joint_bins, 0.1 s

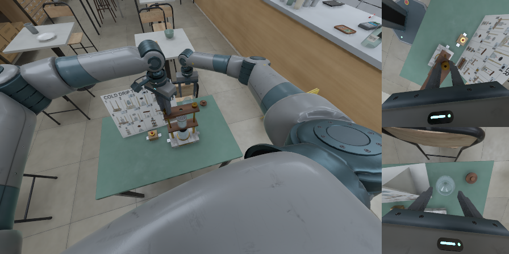R joints 68 36 -79 71 -106 82 55, 711 -302 161, 0 0 -100, -35 -94 0, 82. L joints 88 5 -91 99 87 -89 -146, 515 -96 322, 0 0 -100, 87 49 0, 26. Torso joints 791. Base. Camera 119 -32 801, 46 -23 -86, -44 -90 0

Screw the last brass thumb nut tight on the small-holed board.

128 128 128 128 128 128 128 163 128 128 128 128 128 128 121 73 128 128 128 128
